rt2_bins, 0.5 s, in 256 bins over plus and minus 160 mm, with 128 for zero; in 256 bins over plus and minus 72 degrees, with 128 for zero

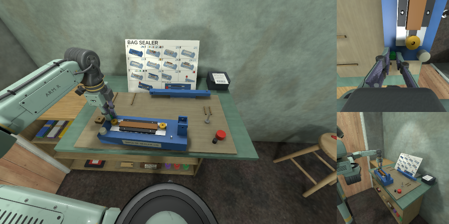R 629 242 93, 0 0 -100, -99 14 0, 15. Base. Camera 236 -3 519, 69 -2 -73, -4 -100 0

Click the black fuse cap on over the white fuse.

0 128 127 133 128 128 128 192 128 128 128
